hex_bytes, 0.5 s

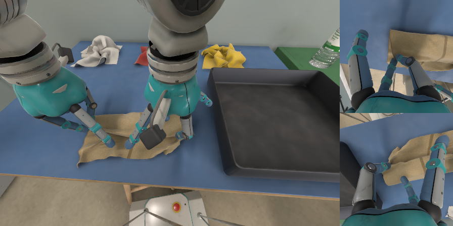R 5 223 145, 1 100 -1, -52 1 86, 35, tips 0 -25 123, 90 0 114, 0 23 123, -95 0 109. L -177 228 149, 0 100 0, 55 0 83, 0, tips 0 7 125, 75 0 122, 0 -5 127, -75 0 122. Base. Head -9 52. Camera 278, 0 79 62, 100 0 0

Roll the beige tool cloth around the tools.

73E8316F87FD7FC472B6D80080C8038108007F18007EE80080080080085F8A87457EF80785FFFF800800800800800800800800800800800800800800800800800
